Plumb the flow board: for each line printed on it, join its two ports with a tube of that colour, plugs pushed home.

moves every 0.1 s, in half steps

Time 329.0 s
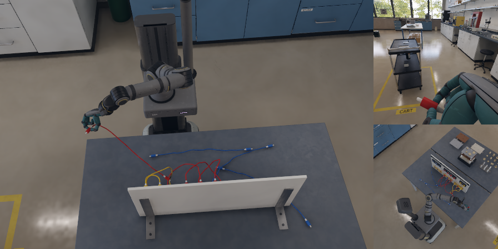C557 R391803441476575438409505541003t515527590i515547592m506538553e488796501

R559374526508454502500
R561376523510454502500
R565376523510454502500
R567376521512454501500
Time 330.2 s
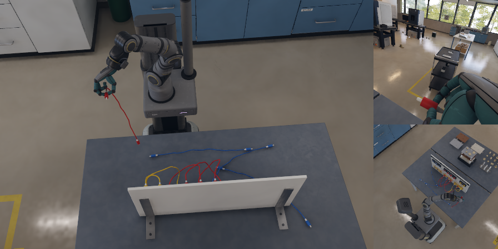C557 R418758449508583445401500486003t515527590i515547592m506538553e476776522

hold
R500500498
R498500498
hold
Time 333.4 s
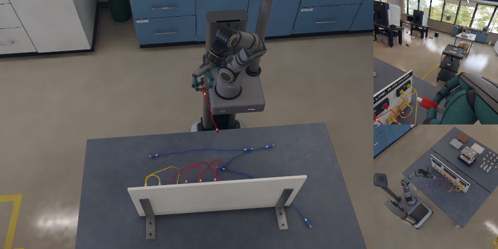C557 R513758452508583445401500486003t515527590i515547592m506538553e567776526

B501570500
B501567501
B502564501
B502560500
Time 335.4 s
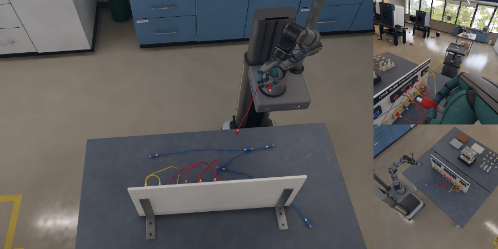C557 R571758455508583445401500486003t515527590i515547592m506538553e628776528

R558502490
R597504482496502498500
R621506477494502498500
R637510472492502496500
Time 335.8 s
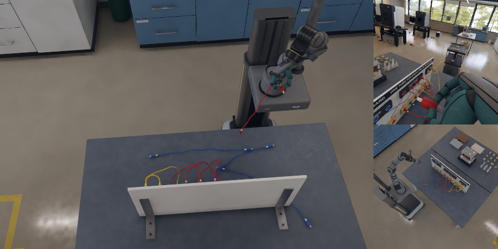C557 R585758452508582443401500486003t515527590i515547592m506538553e635778529

R645512468492502498500
R647514466492502496500
R647516462492502496500
R646518460492502496500
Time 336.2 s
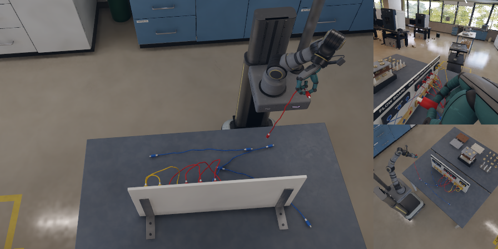C557 R609760446508579439401501488003t515527590i515547592m506538553e644784529

R644522460492502496500
R644526458492502496500
R642530456492502496500
R636534456492502496500
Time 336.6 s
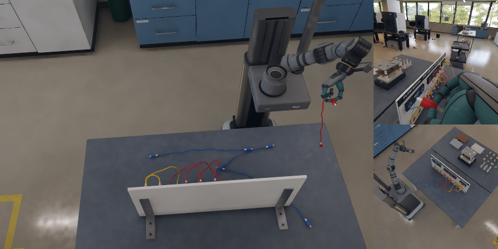C557 R632764440508576435401502489003t515527590i515547592m506538553e649788527

R626538459
R607540465494500496500
R579544473494502496500
R535550477e534538503
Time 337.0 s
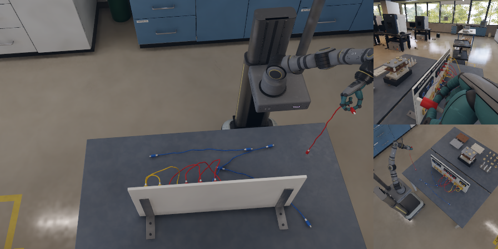C557 R649771434509573433401503490003t515527590i515547592m506538553e650792522

R493562478496502498500
R453578478496502498500
R427594477
R411608478
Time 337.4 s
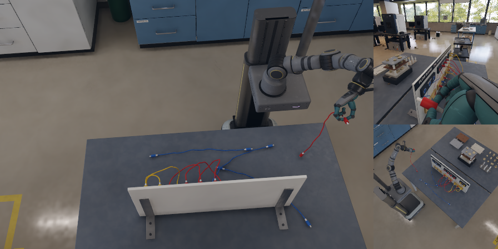C557 R643783430509572431401504491003t515527590i515547592m506538553e659800526

R403614476500504500500
R401618476
R401618474e522542501
R401618474502504502500
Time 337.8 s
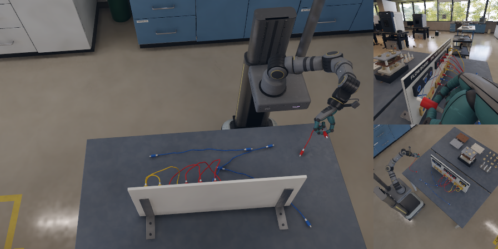C557 R628802426509572431400504492003t515527590i515547592m506538553e664806530

R399616474504504502500
R399614472504504502500
R399614472506504502500
R401614470
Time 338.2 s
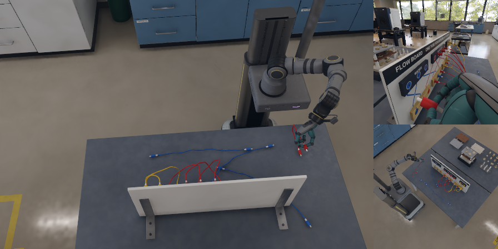C557 R612820422507574433400503494003t515527590i515547592m506538553e665811526

R399614470506504502500
R399612468506502502500e478514445
R398610466508502502500
R398610464508502502500
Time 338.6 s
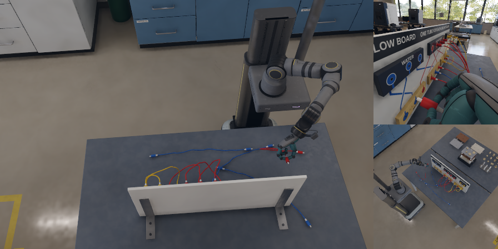C557 R596838417505576436400502495003t515527590i515547592m506538553e661812518

R398608462508504502500
R398606462508504502500
R396606458510504502500
R396602454510502502500e430534417
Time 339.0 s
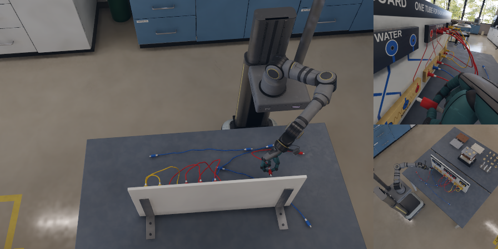C557 R580855411503580440400502497003t515527590i515547592m506538553e654815506

R396600450510502504500e422544417
R398596448510500504500e417554421
R404588448508500502500
R418572453
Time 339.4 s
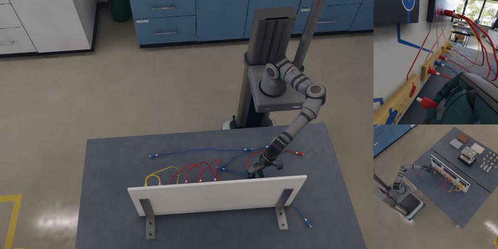C557 R565871403501583444400500498003t515527590i515547592m506538553e641823493

R434554461502500500500
R459532474
R477516487
hold
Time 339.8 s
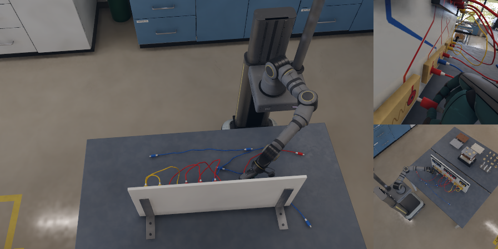C557 R558876399501583445400500498003t515527590i515547592m506538553e632827488

hold
hold
R500500500
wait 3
R502498502
hold
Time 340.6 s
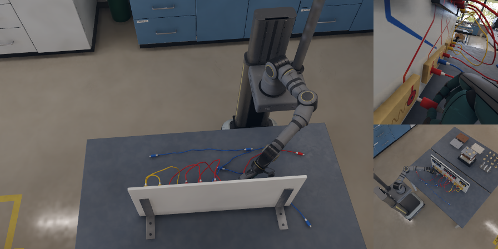C557 R558876398501583444400500498003t515527590i515547592m506538553e632827488

hold
hold
hold
R498498494508498500500t501514493i503485490
R497498488516498501500
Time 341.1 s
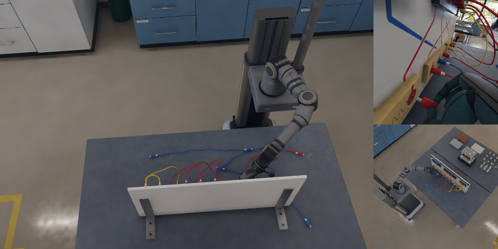C557 R558876399501584445400500498003t515527590i516547592m506538553e632827488

R497498484516498501500
R499500486
R499500488502502500500
R502500490498504500500
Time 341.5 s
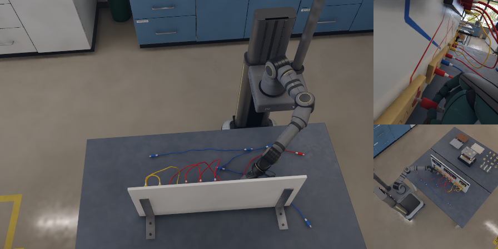C557 R558876396501587451400500497003t514527590i516547592m506538553e628829487

R502500492
hold
R502500496498500500500
hold
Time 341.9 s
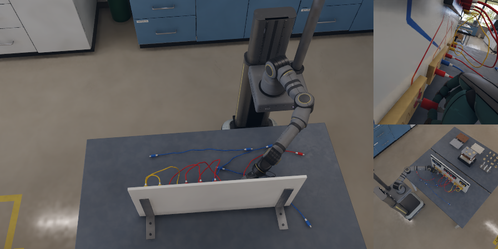C557 R558876396500587450400500499003t513527590i516547592m506538553e628830487

R502500496
hold
Rt504518490i504483487
R504498494496504498500t505526482i506476479
R506498490490508498500t506528478i507475475
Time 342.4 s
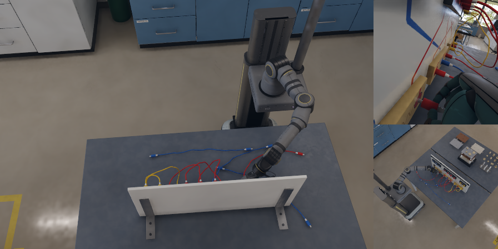C557 R558876396500586449400500499003t513527590i515547591m506538553e628830487

R505498488488512499500t506529478i507474475
R507498486486514501500i507473474
R509498484486514501500
R509500482486514501500
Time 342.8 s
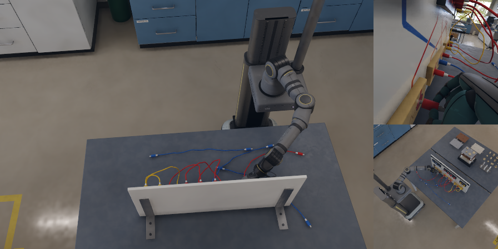C557 R558876395497583444400500506001t511529590i515548592m506538553e629832487

R509500484488508501500
hold
hold
hold
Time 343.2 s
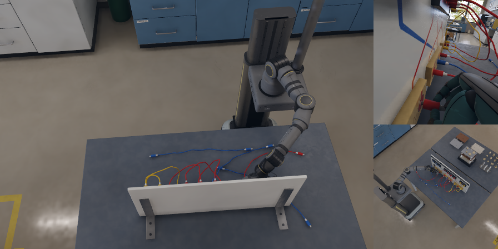C557 R559876394494580440401500511001t510530590i515549592m506538553e630834487

hold
R507498486496502500500
R507498484494504500500
R509498482496508500500
R509498480496510502500
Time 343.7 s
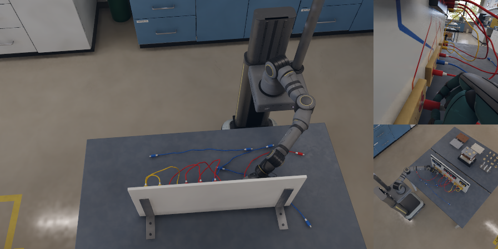C557 R559876394492579439401501513001t509530589i515549592m506538553e630835487

R511498478
R511500476
R511500480500500500500
hold
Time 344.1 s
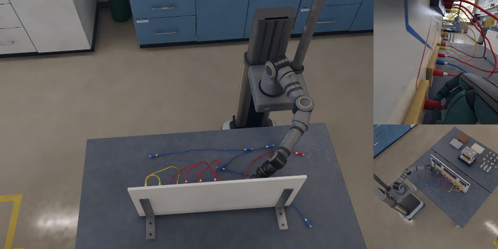C557 R559876393489578439402500517000t508531589i515549592m506538553e629837487

R509498484
hold
hold
R502498496498484500500
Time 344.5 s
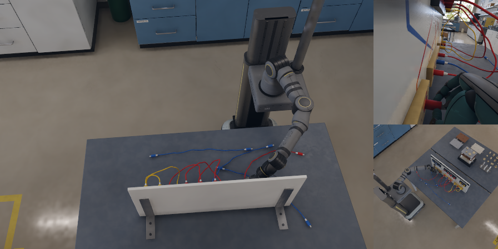C557 R559876392490578439402500517000t508532588i515550592m506538553e629837487

R494498506498472500500t509521486i506475482
R494500508500472500500t503508496i502490495
Rt499500499i500500501
Rt499500499i500501500
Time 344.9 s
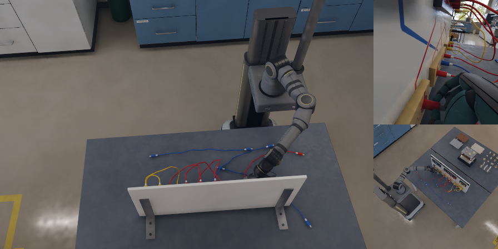C557 R559876393497578438400501505002t509529590i516550592m506538553e631832487

Rt499499499i499502500
R498500502t499499499i499502499
Rt500495500i499505499m500500501
Rt503490502i499509499m500499504
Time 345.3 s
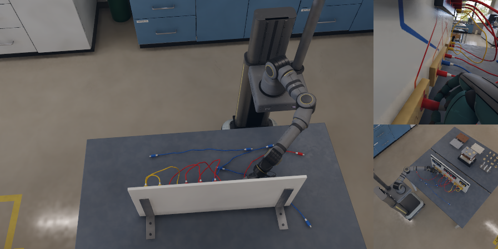C557 R559876393498578438400501504006t508527589i515553592m506538553e631831487

Rt505491501i500506499m500498506
Rt505496501i500503500m500499506
R498498502m499500505
R499486512e512498505
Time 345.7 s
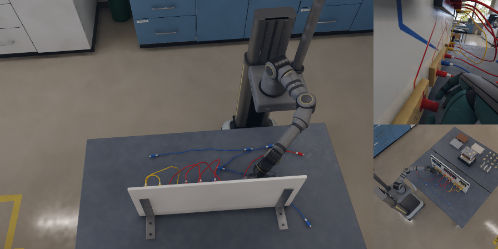C557 R559876394498578438400501504016t513519590i514559592m506536560e631831487

R497472524e523480513
R496450544m500500502e533458519
R496436556
R496448548
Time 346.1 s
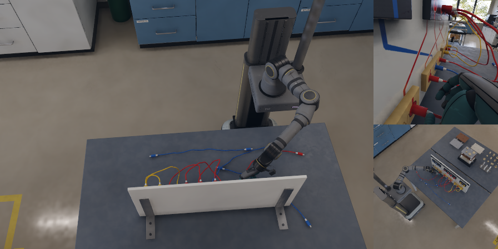C557 R558870399498578438400501504015t514520590i514559592m505536562e635826490

R497470530
hold
hold
hold
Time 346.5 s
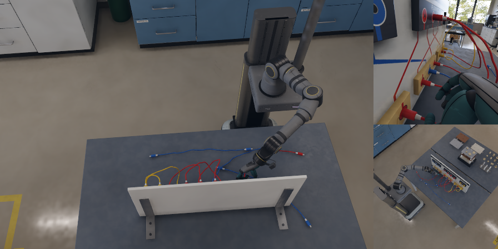C557 R558866403498578438400501504015t514520590i514559592m505536563e637822491

hold
R520486511
R545474522
R574456535
R594444544
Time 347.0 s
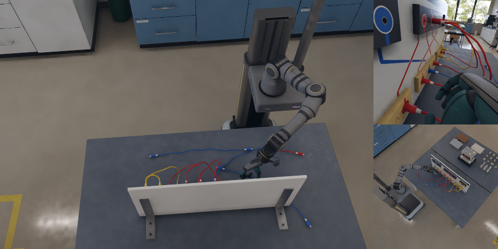C557 R563863405498578438400501504015t514520590i514559592m505536563e642820495

R606438552500500500500e585486572
R612434555
R617432557
R619432557
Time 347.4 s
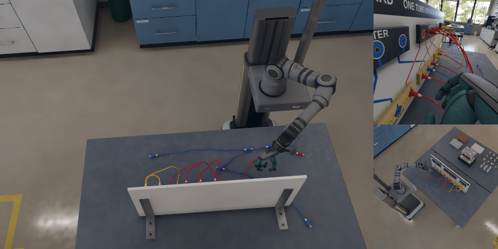C557 R581853414498578437400500504015t514520590i514559592m505536563e655818507

R619432557
R617432557
R616432555e548512584
R614432555
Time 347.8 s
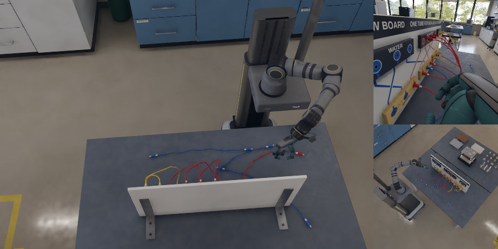C557 R600842422498578437400501504015t514520590i514559592m505536563e665818521

R606438550
R594446544
R563462529
hold
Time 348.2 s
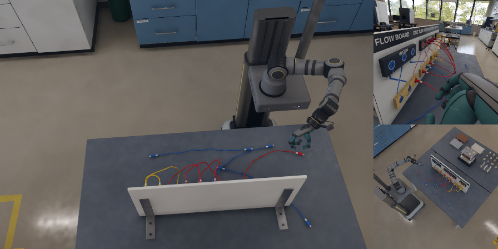C557 R615833430498578437400500504015t514520590i514559592m505536563e669819531

R512492505
hold
hold
hold
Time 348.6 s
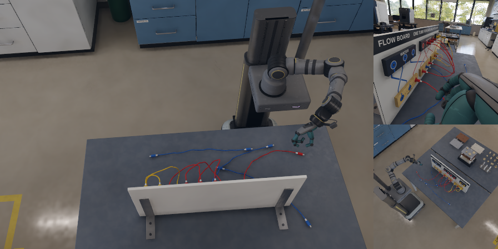C557 R617832431498578438400500504015t514520590i514559592m505536563e669819532

hold
hold
R496500498
R494500498
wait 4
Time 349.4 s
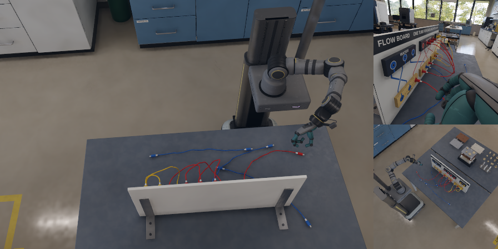C557 R616832431498578438400500504015t514520590i514559592m505536563e669819532

B500497500
B499489500
B498478500
B498466500
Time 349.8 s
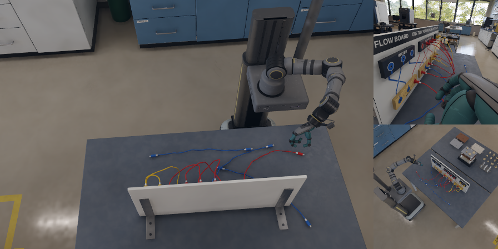C557 R612832431498578438400500504015t514520590i514559592m505536563e665819532

B497455499
B496446499
B496440499
B496436500
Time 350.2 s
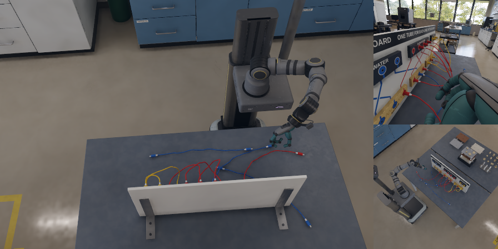C557 R590832431498578438400500504015t514520590i514559592m505536563e643819532

B495434500
B495434500
B496436499
B496440499
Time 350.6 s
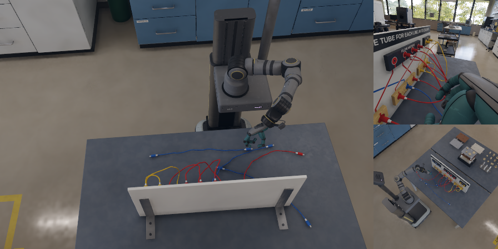C557 R562832431498578438400500504015t514520590i514559592m505536563e615819532

B496447499
B497456500
B498466500
B498477500
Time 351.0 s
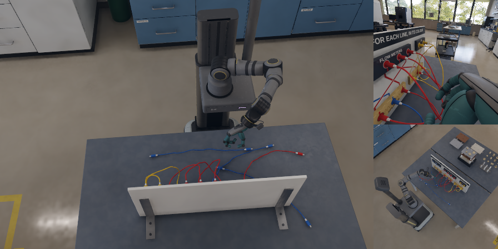C557 R542832431498578438400501504015t514520590i514559592m505536563e595819532

B499489500
hold
hold
hold
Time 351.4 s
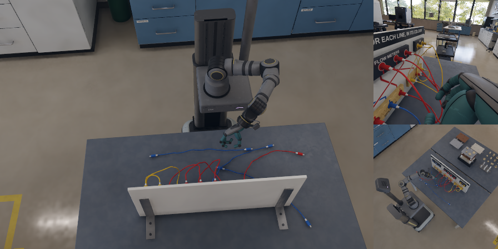C557 R540832431498578438400500504015t514520590i514559592m505536563e593819532

hold
R503494516504500490500
R512492536507500478500
R536502551512500463500t501501500i500499500
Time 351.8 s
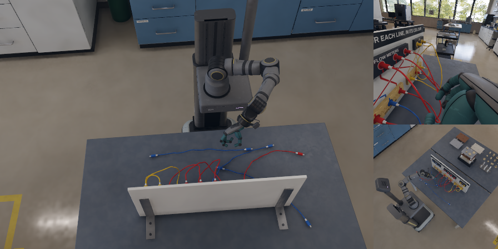C557 R540832433501579439400504504015t514520590i514559592m505536563e592817533

R556514556516500455500
R552518540513500465500t500501500e488448539
R533512523509500480500e481442533
Re475436527
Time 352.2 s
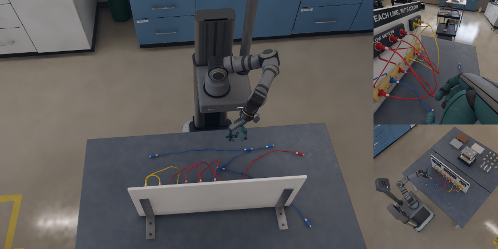C557 R548834440516581444403523505014t514520590i514558592m505536563e591809540

R508504504502498494500e469432527
R536518510497486488500e468434545
R571538521493472480500
R603554530489458476500
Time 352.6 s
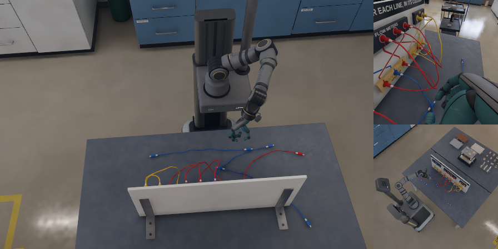C557 R554836442524580445404529499014t514521590i514558592m505536563e586799546

R618560533485450477500
R623562533481448481500
R625560531477448485500
R627558531476450491500
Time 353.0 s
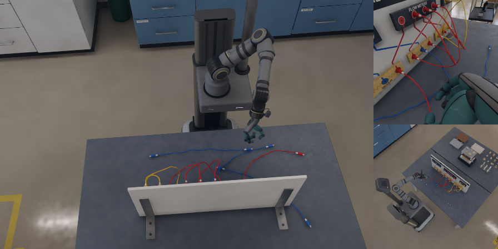C557 R574846447548571448412537471014t514521590i514558592m505536563e582794559

R629556529474452495500
R629556531474452499500
R629556529474452503500
R629560529474450509500
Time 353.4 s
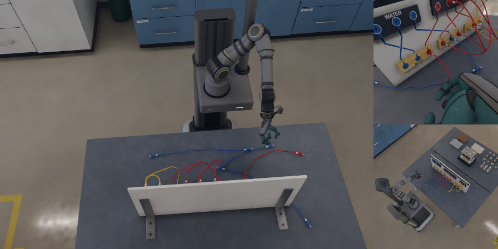C557 R595855452562563453424532444014t514521590i514558592m505536563e579791563

R627564529473448513500
R623570527473446517500
R617572527473442521500
R605574522475440523500
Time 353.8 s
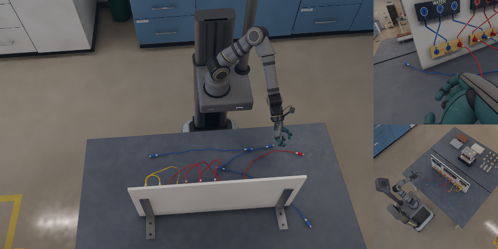C557 R615867456568564463441516421014t514521590i514558592m505536563e575786552

R591582518477440523500
R565586513485448519500
R538584508490462510500
R518562503496476504500
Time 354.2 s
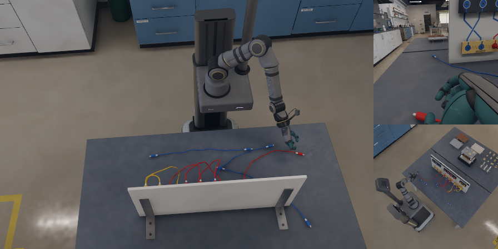C557 R627880459569568475465501406014t514521590i514558592m505536563e578789540

R504536500
hold
hold
hold
